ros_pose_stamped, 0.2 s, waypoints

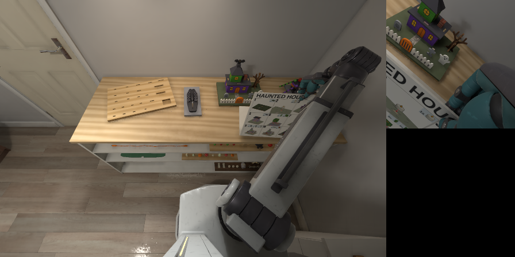R 508 -326 315, -20 0 -98, 98 -1 -20, 0, tips 14 41 122, 22 54 121, 5 53 123, -8 29 64, -17 31 56. Base. Head 0 57. Camera 23 170 800, 54 0 -84, 0 -100 0
pose: {position: {x: 0.5079, y: -0.3264, z: 0.3152}, orientation: {x: -0.707, y: -0.701, z: 0.072, w: 0.068}}
gripper: {position: 0.0000}
thumb: {thumb_x: 0.0139, thumb_y: 0.0407, thumb_z: 0.1222}
index: {index_x: 0.0216, index_y: 0.0535, index_z: 0.1207}
middle: {middle_x: 0.0048, middle_y: 0.0526, middle_z: 0.1231}
ring: {ring_x: -0.0079, ring_y: 0.0288, ring_z: 0.0642}
little: {little_x: -0.0170, little_y: 0.0310, little_z: 0.0565}
base: {forward: 0.0000, left: 0.0000, turn_left: 0.000}
head: {pan: 0.000, tilt: 1.000}

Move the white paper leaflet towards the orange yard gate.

pose: {position: {x: 0.5099, y: -0.3035, z: 0.3163}, orientation: {x: -0.706, y: -0.701, z: 0.070, w: 0.069}}
thumb: {thumb_x: 0.0139, thumb_y: 0.0647, thumb_z: 0.1102}
index: {index_x: 0.0203, index_y: 0.0426, index_z: 0.1167}
middle: {middle_x: 0.0052, middle_y: 0.0388, middle_z: 0.1155}
ring: {ring_x: -0.0081, ring_y: 0.0291, ring_z: 0.0628}
little: {little_x: -0.0166, little_y: 0.0310, little_z: 0.0573}
